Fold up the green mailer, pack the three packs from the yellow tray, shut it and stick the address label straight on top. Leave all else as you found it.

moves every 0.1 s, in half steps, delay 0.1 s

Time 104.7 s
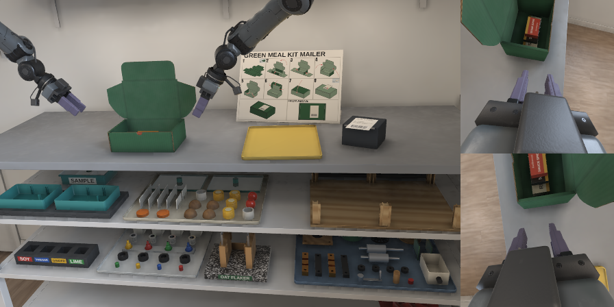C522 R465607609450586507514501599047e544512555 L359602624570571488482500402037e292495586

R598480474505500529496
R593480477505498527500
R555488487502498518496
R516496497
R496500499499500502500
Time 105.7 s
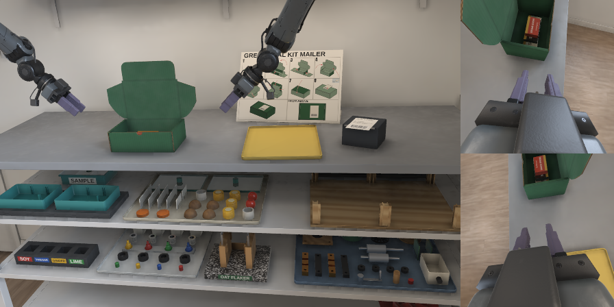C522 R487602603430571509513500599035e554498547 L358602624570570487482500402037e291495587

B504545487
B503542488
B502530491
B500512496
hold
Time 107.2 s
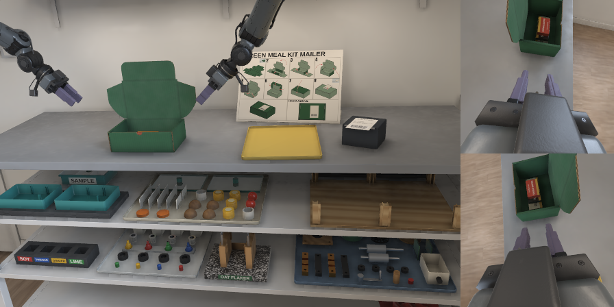C522 R468596617431571512518500598035e533500550 L354596640569571485479500402037e275497600

R492464573 L577464552
R491464575 L577464552500498500500
R491466569 L570466547500498500500
R495480540 L543478529
R498494512
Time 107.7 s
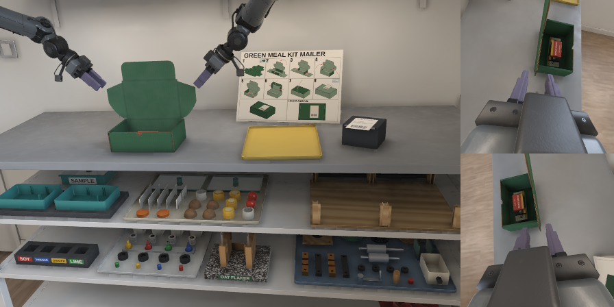C522 R465586636431571513518500598035e530502562 L375586653570571487481500402037e284502609

hold
L501502498
L502500501
R500500500
R487512500500500500496 L510512495500500500497
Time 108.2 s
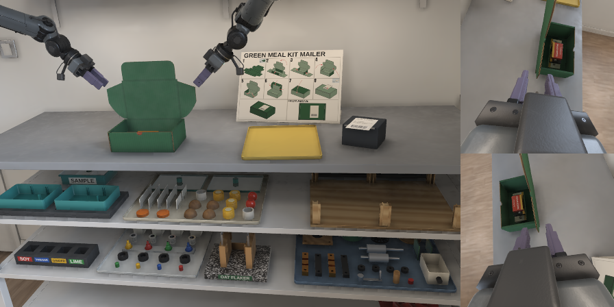C522 R465586637431571513518500598035e530502563 L375586654569571487481500402037e286503611

R468532502 L529532489
R460540501 L539540486
R467530504 L530532491500498500497
R482518504500500500496 L518518496
R491508501 L507508498500500500497
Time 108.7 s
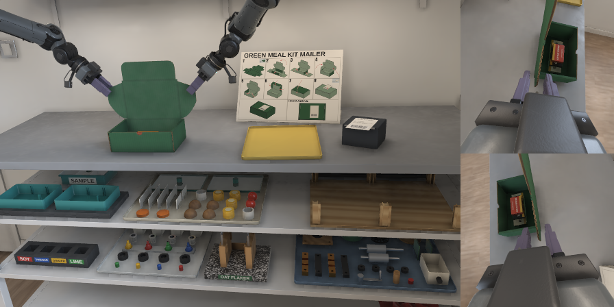C522 R458593637430571513518500598027e525507566 L382593651570570487482500402031e291508611

R498502499500500500496
L500500500500500500497
R500500500500500500496
L500500500500500500497
R499500502500500500496
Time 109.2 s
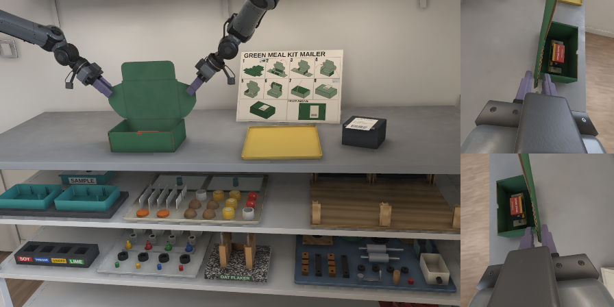C522 R457594637430571513518500598020e524508566 L383594651570570487482500402021e292509611

L500498500500500500497
R500498500500500500496
L500500500500500500497
R500500500500500500497
L500500500500500500497
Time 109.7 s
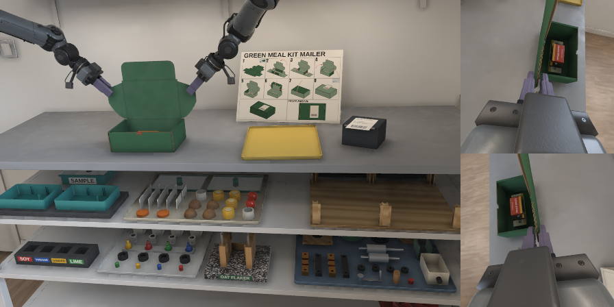C522 R457594637430571513518500598012e524508566 L383594651570570487482500402016e291508611

R500500500500500500497
L500500500500500500497
hold
L500500500500500500497
R502500501500500500497
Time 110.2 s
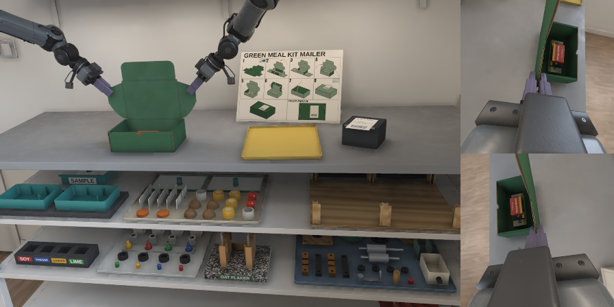C522 R457594637430571513518500598002e524508566 L383594651570570487482500402003e291508611

L500500500500500500497
hold
R500500500500500500505
R499500497500508500500 L501500498502492501507
R499500491500524500500 L500500494502476501500
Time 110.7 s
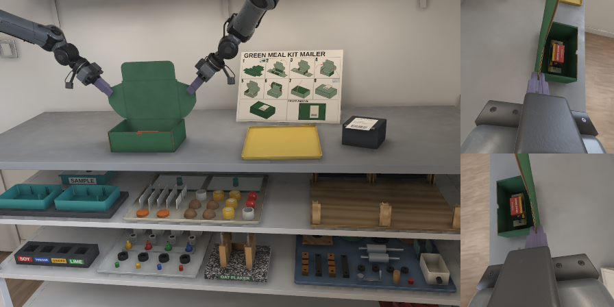C522 R457594637430571513519500598002e524508566 L383594651570570487482500402002e292509611

R495502484500534500500 L499502485500466500500
R493502483500536500500 L499502483500464500500
R494500487500536500500 L501500485500464500500
R492500487500536500500 L501500485500464500500
R491500489500536500500 L503500486500464500507
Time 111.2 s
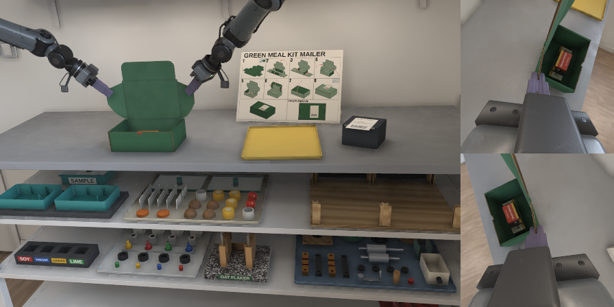C522 R456594634438571534548500588002e526508552 L383594648570571510514500401002e284509598

R491502489500538500500 L505500487500464500500
R491500490500538500500 L506500487500464500500
R489500490500536500500 L506500487500462500500
R489500490500536500500 L508500488500462500500
R488500492500536500500 L508500488501464498500
